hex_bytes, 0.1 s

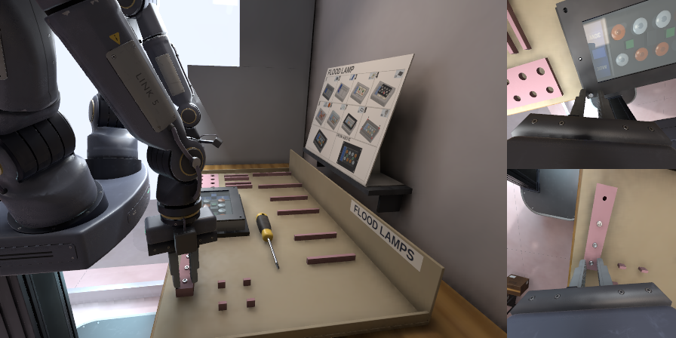R -118 326 382, 0 100 0, 91 0 42, 20. L -191 299 766, -1 100 0, -20 0 -98, 20. Base. Camera 365, 1 30 95, 100 -2 0

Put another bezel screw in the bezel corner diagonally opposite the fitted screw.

800800800800800800FFF800800800800800800FF2800800800
